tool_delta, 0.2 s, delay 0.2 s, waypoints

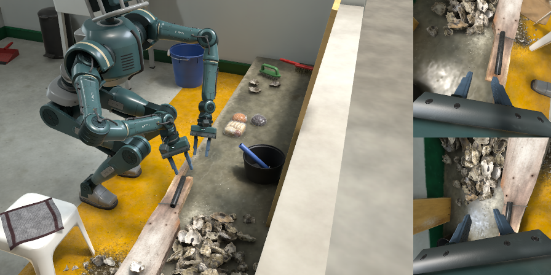R -72 1035 1329, 36 91 -22, -93 35 -9, 50. L -6 1113 1544, -12 83 -55, -98 0 21, 43. Camera 1453, 1 55 83, 100 -2 0

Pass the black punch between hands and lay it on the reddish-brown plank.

done
